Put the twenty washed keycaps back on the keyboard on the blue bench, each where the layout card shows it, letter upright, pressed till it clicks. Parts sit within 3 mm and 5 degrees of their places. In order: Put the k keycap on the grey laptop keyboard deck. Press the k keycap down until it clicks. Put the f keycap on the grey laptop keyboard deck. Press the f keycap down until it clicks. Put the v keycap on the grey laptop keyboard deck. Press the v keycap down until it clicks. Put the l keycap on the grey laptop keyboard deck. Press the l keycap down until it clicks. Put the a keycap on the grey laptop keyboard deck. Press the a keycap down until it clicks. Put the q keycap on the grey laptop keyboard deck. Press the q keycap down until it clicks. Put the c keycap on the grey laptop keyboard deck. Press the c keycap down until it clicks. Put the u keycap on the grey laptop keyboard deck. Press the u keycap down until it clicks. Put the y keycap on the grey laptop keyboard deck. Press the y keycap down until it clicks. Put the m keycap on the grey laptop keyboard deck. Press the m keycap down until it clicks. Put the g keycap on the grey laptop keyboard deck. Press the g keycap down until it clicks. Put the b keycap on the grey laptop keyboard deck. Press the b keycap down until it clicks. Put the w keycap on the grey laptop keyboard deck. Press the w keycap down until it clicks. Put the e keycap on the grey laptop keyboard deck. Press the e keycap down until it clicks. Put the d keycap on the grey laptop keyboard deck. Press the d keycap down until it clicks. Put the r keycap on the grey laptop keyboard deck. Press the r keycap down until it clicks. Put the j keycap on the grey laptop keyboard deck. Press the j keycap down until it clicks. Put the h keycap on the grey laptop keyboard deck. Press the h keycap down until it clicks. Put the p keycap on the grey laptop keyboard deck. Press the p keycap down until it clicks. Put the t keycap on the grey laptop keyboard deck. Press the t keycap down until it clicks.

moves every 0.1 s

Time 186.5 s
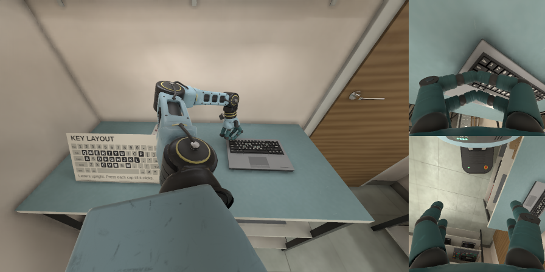C542 R554532238500600500477500597112t519434631i519566631m481566631r481434631e556497164 L529626383517596479580500561000t519505608i519494608m481495609r481505609e466550350 E577542

L428499524499434499500t500499498i500504497m500504496r500496496e440488472
L426499525499434500500t500501500i500500499m500501499r500499499
L424499527499434500500m500500499r500500499
L422499528500434500500i500500499
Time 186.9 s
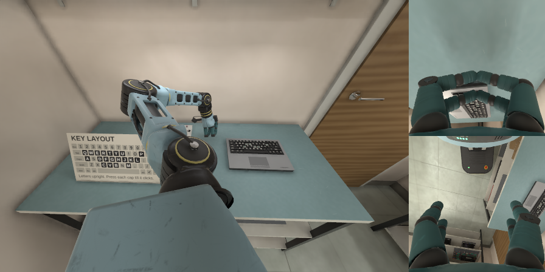C542 R554532238500600500477500597112t519434631i519566631m481566631r481434631e556497164 L504627393528596497511500599000t519506609i519493608m481493609r481506609e447545340 E577542

L420500528500434500500t500500499m500501498e471485473
L418499528500434500500
L416499527500434500500
L413499526500434501500
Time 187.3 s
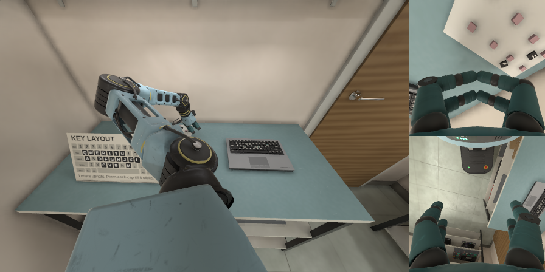C542 R554532238500600500477500597112t519434631i519566631m481566631r481434631e556497164 L475627403522596517435501576000t519507608i519493608m481493608r481506609e438539331 E577542

L414499524500435501500t500499500e497488493
L420499520500441501500
L431499516500449501500
L450500511501463501500i500502499
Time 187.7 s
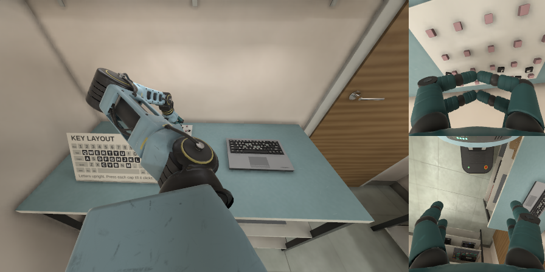C542 R554532238500600500477500597112t519434631i519566631m481566631r481434631e556497164 L447627411505596527401501517000t519507608i519493608m481493608r481506608e438535329 E577542

L469503507501476501500
L485505503500488501500
L494506501
hold
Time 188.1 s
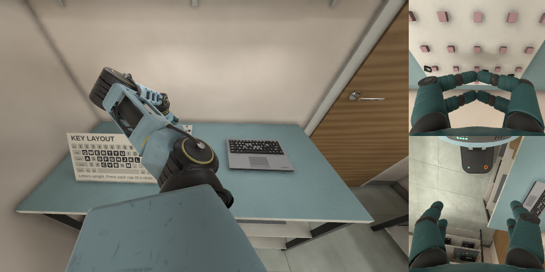C542 R554532238500600500477500597112t519434631i519566631m481566631r481434631e556497164 L441628412501596527400500502000t519507608i519493608m481493608r481506608e439536331 E577542

L500502499
hold
Lt500499499m500502499
Lr500498499
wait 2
L500508499
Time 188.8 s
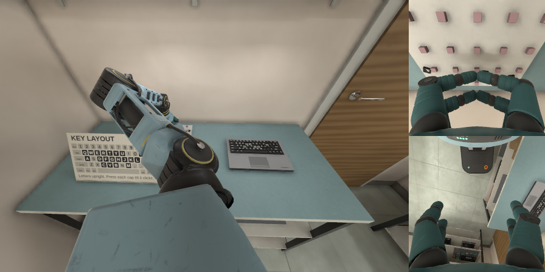C542 R554532238500600500477500597112t519434631i519566631m481566631r481434631e556497164 L441629412500596527400500502000t519506608i519493608m481493609r481506608e439536331 E577542

L500517499
L500522499
L500521499
L500516499
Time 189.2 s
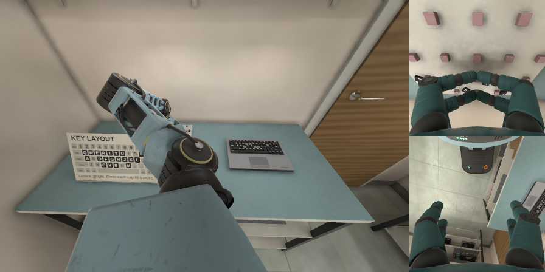C542 R554532238500600500477500597112t519434631i519566631m481566631r481434631e556497164 L441636412501596527400500502000t519506608i519493608m481493609r481506608e440540333 E577542

L500511499
L500506499
L500503498
L500500497
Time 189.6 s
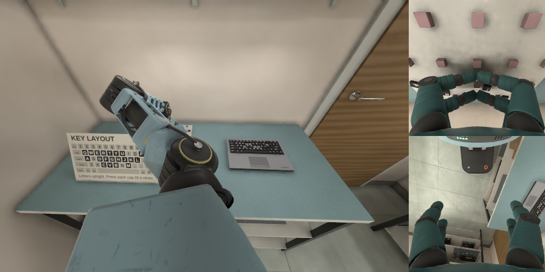C542 R554532238500600500477500597112t519434631i519566631m481566631r481434631e556497164 L442639412501596527400500502000t519506608i519493608m481493609r481506608e441541334 E577542

L500500494
L499499490
L499499486t500498500
L499499483t500497499i500504498m500504498r500497498e493493491
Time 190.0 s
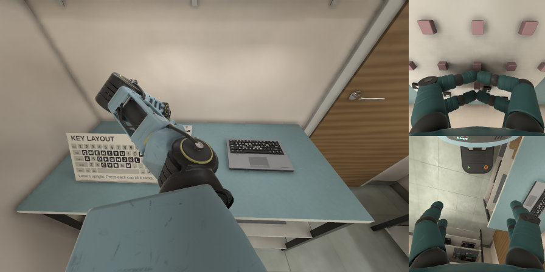C542 R554532238500600500477500597112t519434631i519566631m481566631r481434631e556497164 L441639409500596527400500502000t519506608i519493608m481493609r481506608e440539333 E577542

L500500481t500495498i500508496m500508495r500493495
L500500480t500493495i500511492m500511491r500489491
L499500481i500511492m500511491
L499501485r500489492
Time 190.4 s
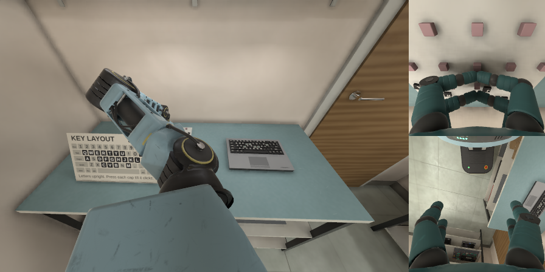C542 R554532238500600500477500597112t519434631i519566631m481566631r481434631e556497164 L441639403500596528400500502000t519505608i519495608m481495608r481505608e438536330 E577542

L499500489
L500498494t500493495m500511492
L500494498r500489492
L500487500
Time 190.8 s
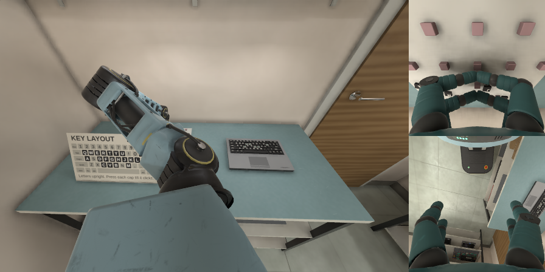C542 R554532238500600500477500597112t519434631i519566631m481566631r481434631e556497164 L441638401500596527400500502000t519505608i519495608m481495608r481505608e438534329 E577542

L500481500t500495497i500509494m500509494r500491494
L500479499t500498498i500505496m500505496r500495496
L500480499t500504500i500497499m500498499r500503499
L500484499t500508501i500492501m500492500r500508500
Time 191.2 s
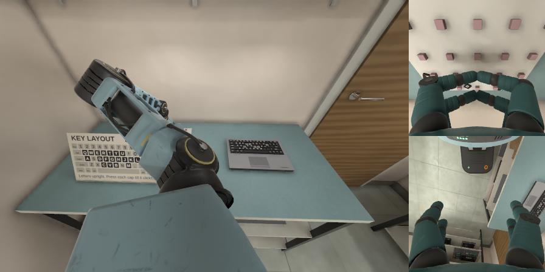C542 R554532238500600500477500597112t519434631i519566631m481566631r481434631e556497164 L441631402500596527400500502000t519507608i519493608m481493608r481507608e437531327 E577542

L499489499t500508501i500492501r500508500
Lm500494501r500506501
hold
hold
L500499499
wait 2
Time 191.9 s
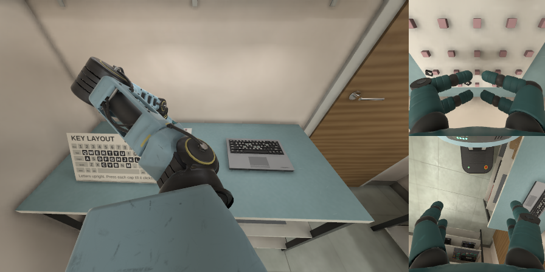C542 R554532238500600500477500597112t519434631i519566631m481566631r481434631e556497164 L441629401500596527400500502012t519514609i519486609m481487609r481514609e437529326 E577542

L502494503500504500500t500499499i500502499m500502499r500498499
L505491510500510500500t500497498i500504497m500504497r500496497
L512492522501522500500t500499499i500501499m500501499r500499499
L518498532501534500500t500498499i500503498m500503498r500497498e499537514
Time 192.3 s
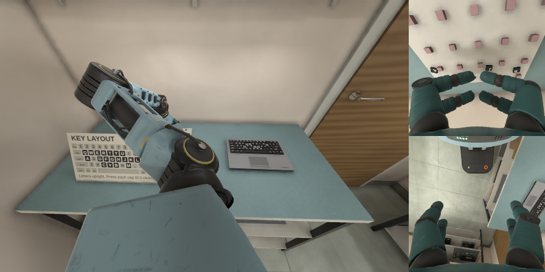C542 R554532238500600500477500597112t519434631i519566631m481566631r481434631e556497165 L444627407505596527402500519008t519512608i519488607m481489607r481511607e436532326 E577542

L521505539500541500500t500500502i500499502m500499502r500501502e507548522
L521509540500542500500
L517511531501533500500t500501501r500502502
L512511520501523500500
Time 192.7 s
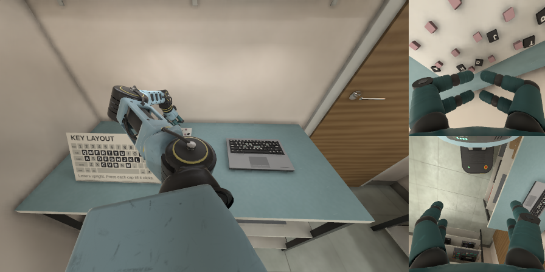C542 R554532238500600500477500597112t519434631i519566631m481566631r481434631e556497164 L451630419517596521420501560009t519513609i519488609m481488609r481512609e441548335 E577542

L506509509m500499500
L502507503
L500504500501501501500
hold
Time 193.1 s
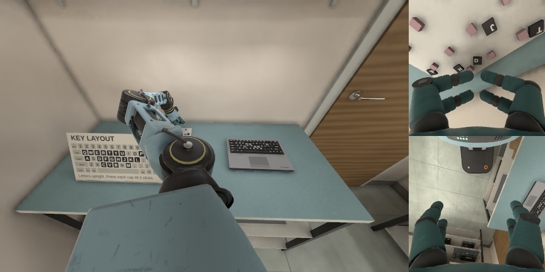C542 R554532238500600500477500597112t519434631i519566631m481566631r481434631e556497164 L452633421518596520425500566009t519513609i519488609m481487609r481512609e444552338 E577542

hold
hold
hold
L500507498
L500515498
